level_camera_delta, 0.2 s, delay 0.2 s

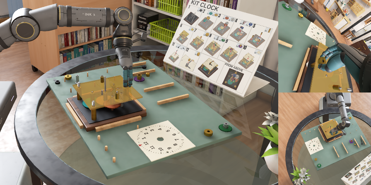R -24 550 1049, 1 100 1, 8 0 -100, 18, tips 10 23 104, 20 53 105, 5 54 105. Base. Camera 649, 1 49 87, 100 -3 0

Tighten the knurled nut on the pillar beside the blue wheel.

R500499500500500501507t500497501i500504500m500503501 B500500500
